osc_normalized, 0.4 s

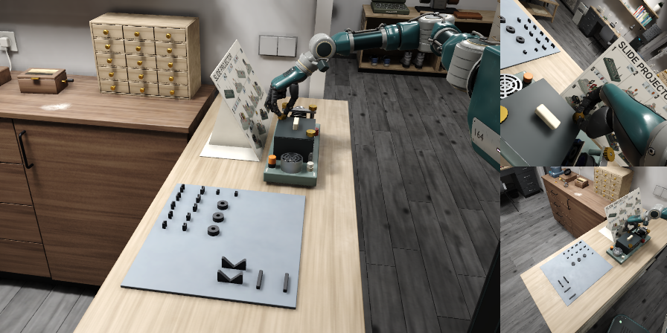R 409 -530 143, 2 0 -100, 100 -1 2, 8, tips 12 36 123, 23 57 124, 6 61 125, -10 42 60, -21 41 54. Base. Camera 673 781 695, -11 -87 -49, -99 12 2

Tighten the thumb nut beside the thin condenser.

[-0.002, 0.006, -0.006, 0.013, 0.012, -0.724, 1.00, -0.002, 0.035, -0.011, 0.000, -0.011, -0.003, 0.003, -0.010, -0.003, -0.006, -0.001, -0.012, -0.002, -0.001, -0.006, 0.000, 0.000, 0.000]
